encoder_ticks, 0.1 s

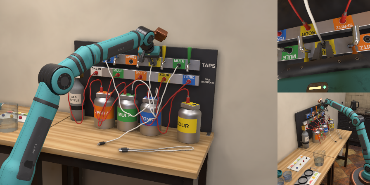R joints 42 22 56 18 60 -29, 798 -593 1163, 66 -25 -71, 30 95 -5, 14. Camera -1216 -551 1493, 97 2 -24, 2 -100 3
2530,2300,2689,2250,2730,1716,14

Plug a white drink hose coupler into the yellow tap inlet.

2530,2301,2688,2249,2731,1716,29
